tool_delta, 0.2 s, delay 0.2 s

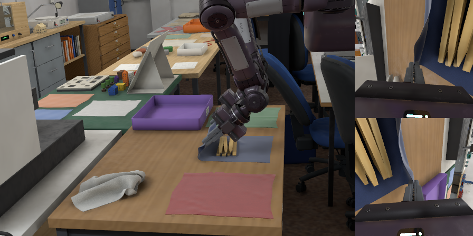R 95 559 1769, -75 65 16, -63 -76 13, 2. L 58 558 1570, -75 64 16, 63 77 -13, 2. Base. Camera 618, -2 29 96, 100 7 0

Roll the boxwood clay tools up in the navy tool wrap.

R499481487498499499498 L500519486501500500498 B500500500
